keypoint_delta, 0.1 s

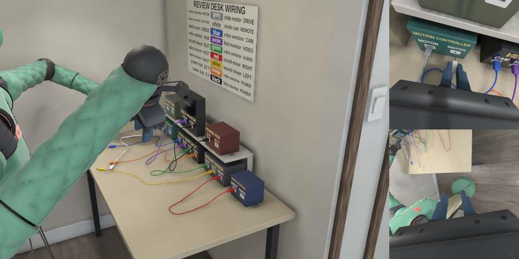R -128 343 812, -15 85 50, 51 50 -70, 30. L -212 809 1962, 64 71 31, 44 0 -90, 11. Base. Camera 890, -1 39 92, 100 1 0

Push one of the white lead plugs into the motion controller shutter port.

R499501500 L511523503497499509502499498 B500500500
